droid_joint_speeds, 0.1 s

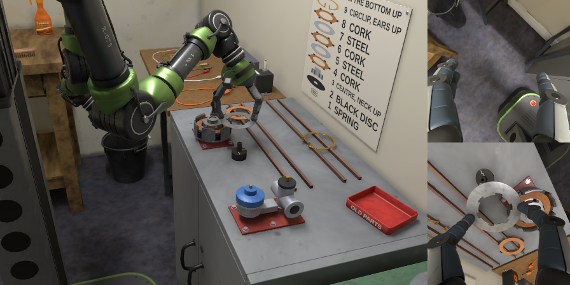R joints -40 9 104 -39 -99 -117, 466 12 1004, 0 0 -100, -82 57 0, 86, tips 0 -50 146, 12 39 149, -12 66 147. L joints 102 -9 75 37 -93 9, 145 509 738, 33 33 -88, 63 -77 -5, 126, tips 0 75 145, 12 -74 147, -12 -74 147. Torso joints 747. Base. Camera 101 -938 1500, 26 82 -50, 96 -29 2

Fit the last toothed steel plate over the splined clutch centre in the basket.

[-0.48, 0.09, -0.20, -0.17, -0.20, 0.45, 0.44, 0.000, 0.000, 0.000, 0.000, 0.000, 0.000, 0.000, 0.000, 0.000, 0.00, 0.00, 0.00, 0.00, 0.00, 0.00, 0.00, 0.000, 0.000, 0.000, 0.000, 0.000, 0.000, 0.000, 0.000, 0.000, 0.000, 0.000, 0.000, 0.00]
